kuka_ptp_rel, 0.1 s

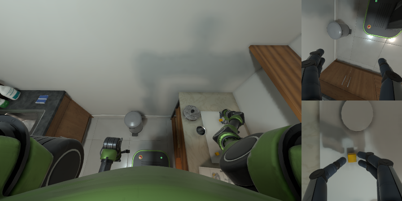R joints 52 27 40 41 -46 89, 460 -652 866, 0 -21 -98, -98 -18 3, 27, tips 0 -22 144, 12 22 146, -12 23 145. L joints -3 -44 125 0 -105 9, 172 231 953, 28 9 -96, -96 -6 -28, 126, tips 0 75 145, 12 -74 147, -12 -74 147. Torso joints 833. Base. Camera 98 0 1821, 50 1 -87, 3 -100 0

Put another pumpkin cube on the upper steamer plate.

R: PTP_REL {A1 0.02, A2 0.40, A3 -1.03, A4 0.46, A5 0.44, A6 -0.64}
R: GRIP(25.6)
R: SET_thumb({thumb_x 0.0, thumb_y -7.9, thumb_z 3.1})
R: SET_index({index_x 0.0, index_y 6.5, index_z 2.0})
R: SET_middle({middle_x 0.0, middle_y 5.2, middle_z 1.6})
L: PTP_REL {A1 -0.06, A2 0.01, A3 0.00, A4 0.02, A5 -0.01, A6 0.06}
